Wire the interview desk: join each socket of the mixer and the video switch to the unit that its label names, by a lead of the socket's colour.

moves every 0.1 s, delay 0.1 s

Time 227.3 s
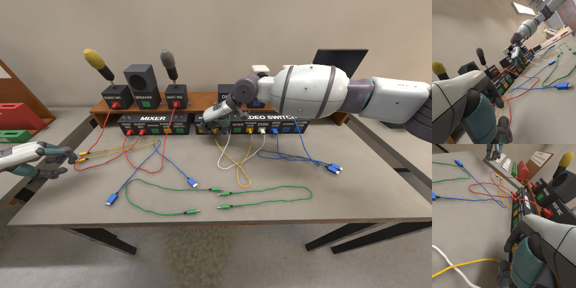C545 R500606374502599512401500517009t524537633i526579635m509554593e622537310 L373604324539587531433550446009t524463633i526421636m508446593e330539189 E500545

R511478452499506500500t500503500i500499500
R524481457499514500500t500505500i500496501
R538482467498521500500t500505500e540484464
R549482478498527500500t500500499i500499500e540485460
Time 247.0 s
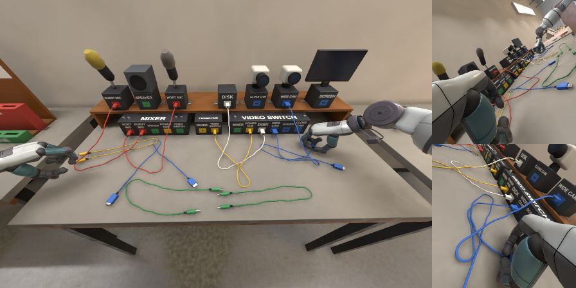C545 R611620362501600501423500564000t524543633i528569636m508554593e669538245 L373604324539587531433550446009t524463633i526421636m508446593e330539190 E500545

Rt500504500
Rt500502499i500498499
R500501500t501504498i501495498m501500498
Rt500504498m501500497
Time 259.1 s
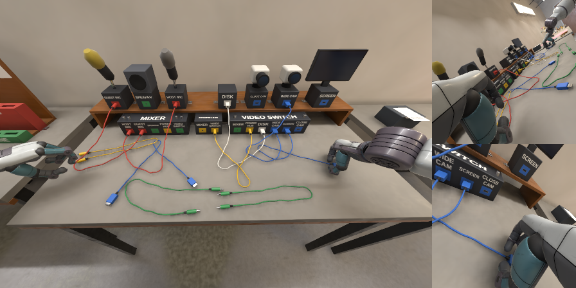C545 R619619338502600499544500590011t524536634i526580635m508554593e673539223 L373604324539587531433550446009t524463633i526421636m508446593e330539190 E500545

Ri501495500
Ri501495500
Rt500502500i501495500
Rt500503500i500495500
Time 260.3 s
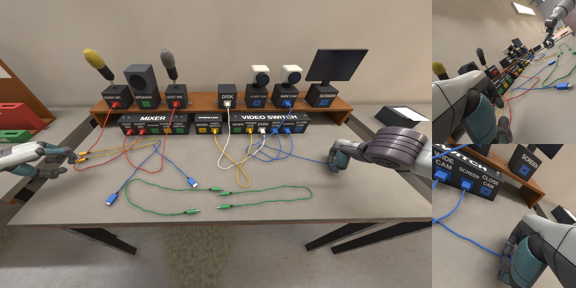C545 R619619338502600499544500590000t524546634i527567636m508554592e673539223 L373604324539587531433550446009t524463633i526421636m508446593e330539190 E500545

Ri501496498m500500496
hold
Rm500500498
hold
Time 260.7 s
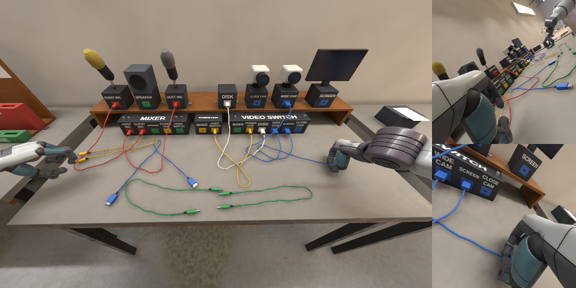C545 R619619338502600499544500590000t524546633i528566636m509555587e673539223 L373604324539587531433550446009t524463633i526421636m508446593e330539190 E500545

R500499500
R500492500
R500483500
R501471502500498500500
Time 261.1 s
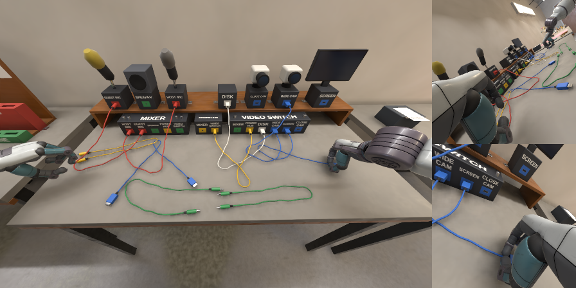C545 R619618338502600499544500590000t524546633i528566636m509554587e673539223 L373604324539587531433550446009t524463633i526421636m508446593e330539190 E500545

R502463505500494500500
R504460512500485499500
R506462519500476499500
R507464524501470499500
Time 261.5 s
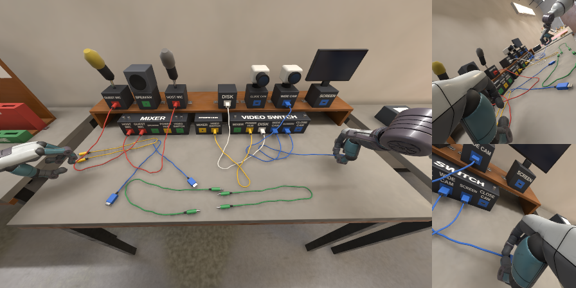C545 R620605341502600500535500594000t524546633i528566636m509554587e674538220 L373604324539587531433550446009t524463633i526421636m508446593e330539190 E500545

R508467526501469500500
R508469526502469500500
R508471526502469500500
R508475525502468500500
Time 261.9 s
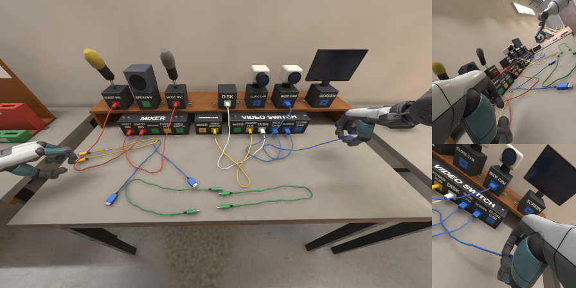C545 R622592350503600501494499600000t524546633i528566636m509554587e674536221 L373604324539587531433550446009t524463633i526421636m508446593e330539190 E500545

R507480525502468500500
R507486525501468500500
R507490526501469500500e495495533
R507495526501469500500e493494536
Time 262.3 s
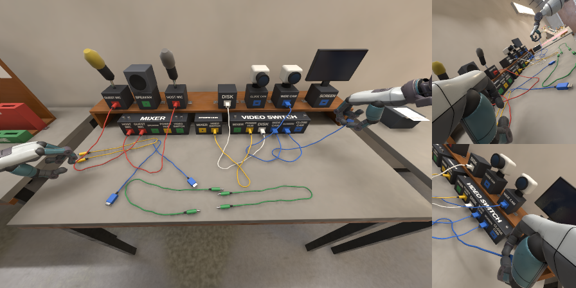C545 R625583360502600505452497588000t524546633i528566636m509554587e673536229 L373604324539587531433550446009t524463633i526421636m508446593e330539190 E500545

R507499525502469500500e492495538
R507504524502468500500
R507506524501468500500
R506506525501469501500
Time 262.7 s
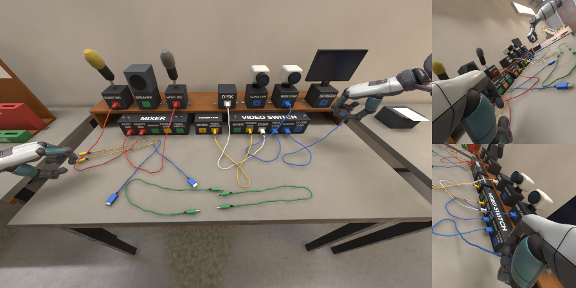C545 R628582369500600507423496564000t524546633i528566636m509554587e669534244 L373604324539587531433550446009t524463633i526421636m508446593e330539190 E500545

R506508526501470501500
R504508528501477500500e477501551
R502508529500484499500e476500546
R501507526e480499537
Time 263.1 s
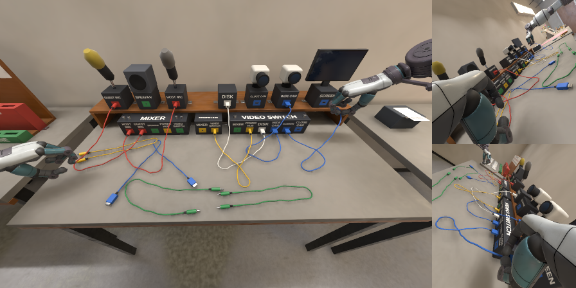C545 R630585381494600508403493523000t524546633i528566636m509554587e661535264 L373604324539587531432550446009t524463633i526421636m508446593e330538189 E500545

R500507521500497499500
R500504512
hold
hold
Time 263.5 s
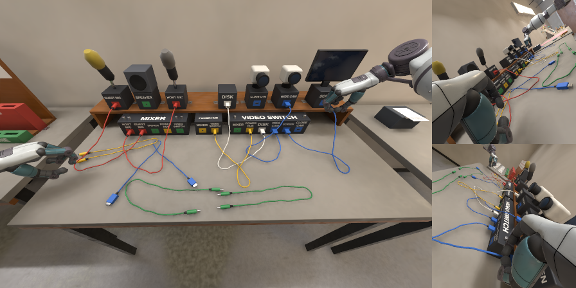C545 R630587389494600508401493516000t524546633i528566636m509554587e655536276 L373604324539587531433550446009t524463633i526421636m508446593e330539190 E500545

hold
hold
R500500499502500499500
R500500498504500498500
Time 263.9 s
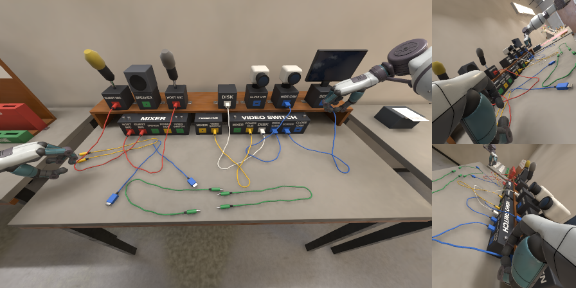C545 R630587389495600508401494516000t524546633i528566636m509554587e655536276 L373604324539587531433550446009t524463633i526421636m508446593e330539190 E500545

R501499496506500498500
R501499496506501499500
R500500496506500499500
R500500496506500499500
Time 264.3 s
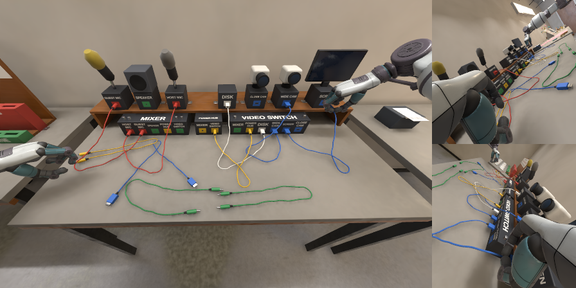C545 R630587389497599515401495516000t524546633i528566636m509554587e658536271 L373604324539587531433550446009t524463633i526421636m508446593e330539190 E500545

R500500497506500498500
R500499496505500498500
R499499496505500499500
R500500496506500499500
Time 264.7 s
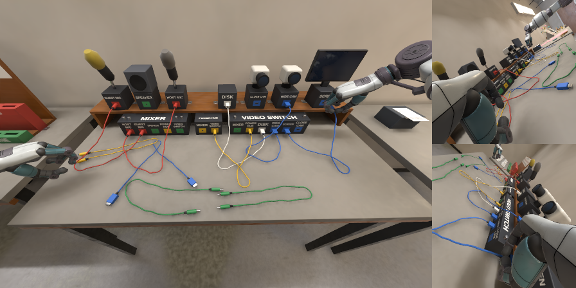C545 R631587388500598522401496516000t524546633i528566636m509554587e661537266 L373604324539587531433550446009t524463633i526421636m508446593e330539190 E500545

R501500496506500499500
R500500497505500499500
R500500498503500499500
hold
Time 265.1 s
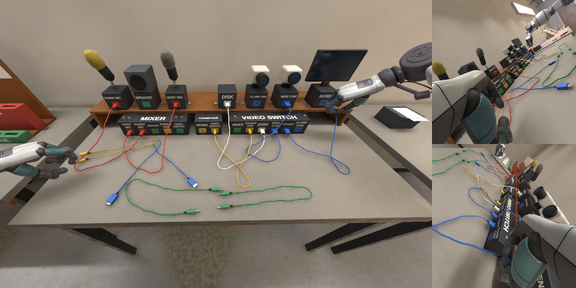C545 R630587387501596530401497515000t524546633i528566636m509554587e663537261 L373604324539587531433550446009t524463633i526421636m508446593e330539190 E500545

hold
R499501502498500501500
R499501503495500501500
R499501504494500501500
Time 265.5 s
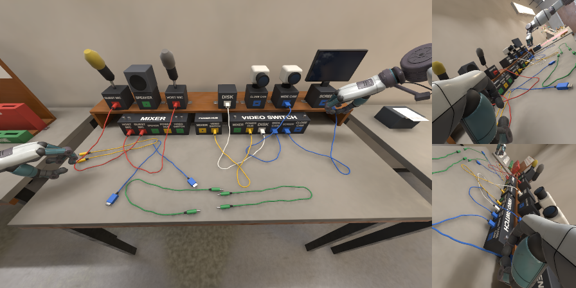C545 R631587387502595530401497515000t524546633i528566636m509554587e663537260 L373604324539587531433550446009t524463633i526421636m508446593e330539190 E500545

R500501505494500501500
R500501504494500501500
R499500504494500500500
R500500504494500500500e492495515
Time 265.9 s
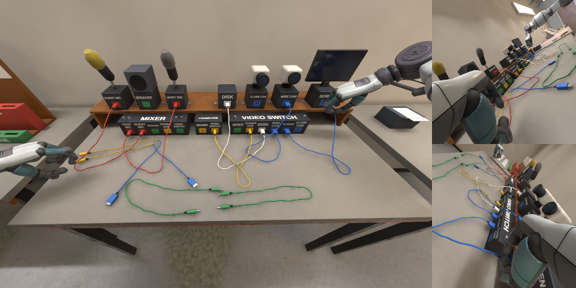C545 R630587388500598522401496516000t524546633i528566636m509554587e661537266 L373604324539587531433550446009t524463633i526421636m508446593e330539190 E500545

R499500504494500501500
R500500504494500501500
R499502504494500501500
hold
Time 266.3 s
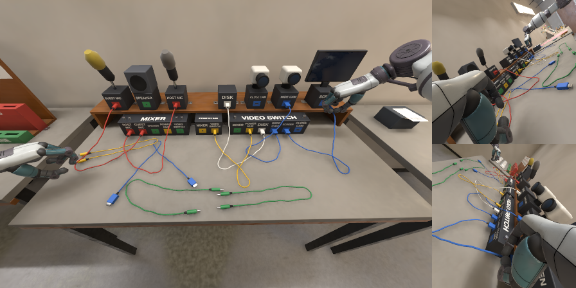C545 R630588389499599514401497516000t524546633i528566636m509554587e657536272 L373605325539587531433550446009t524463633i526421636m508446593e330539190 E500545

hold
hold
hold
hold
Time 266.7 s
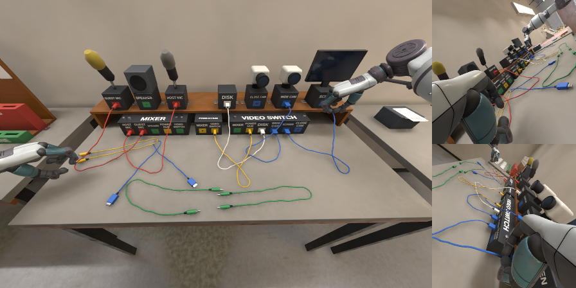C545 R630588389498599510401497516000t524546633i528566636m509554587e656536274 L373605324539587531433550446009t524463633i526421636m508446593e330539190 E500545

R501500506
R501499511500500499500
R500499514
R500499512
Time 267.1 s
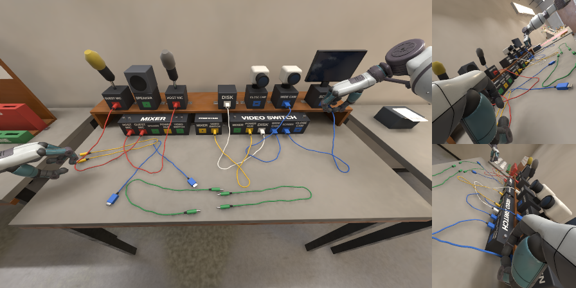C545 R630588392498599511401497516000t524546633i528566636m509554587e655536276 L373604325539587531433550446009t524463633i526421636m508446593e330539190 E500545

R500499510
R500498507
R500498505
R500498503
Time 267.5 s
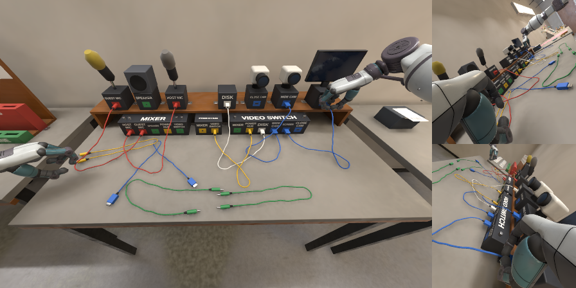C545 R630588395499599510401497516000t524547633i528566636m509554587e652536280 L373604325539587531433550446009t524463633i526421636m508446593e330539190 E500545

hold
hold
hold
R500500496
